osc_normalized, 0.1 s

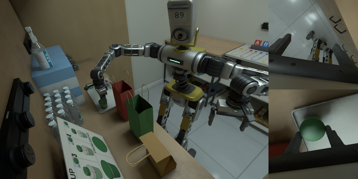R 520 -291 967, 0 0 -100, -16 -99 0, 62. L 291 396 1072, 0 0 -100, 50 -87 0, 110. Base. Camera 818 458 1574, -50 -65 -57, -74 66 -9

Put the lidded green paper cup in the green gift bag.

[0.000, 0.000, 0.071, 0.000, 0.000, 0.000, -0.02, 0.000, 0.000, 0.000, 0.000, 0.000, 0.000, -1.00, 0.000, 0.000, 0.000]
